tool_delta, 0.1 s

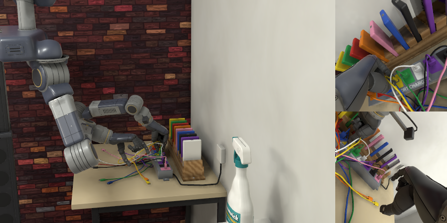R -124 640 1677, 52 84 -14, 83 -46 30, 50, tips 15 3 124, 15 91 125, 6 44 74, -10 40 66, -21 39 60. L -41 682 1885, -3 100 3, -96 -3 -27, 0, tips 13 -39 124, 16 -55 126, 7 -45 63, -10 -43 57, -22 -42 52. Base. Camera 739, 0 26 97, 100 1 0

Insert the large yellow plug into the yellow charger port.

R500501501500500500501t500500500i500499500m500500499r500500500l500500500 L498503514503507500501t506468485i506532482m500500500r500499499l500500500 B500500500
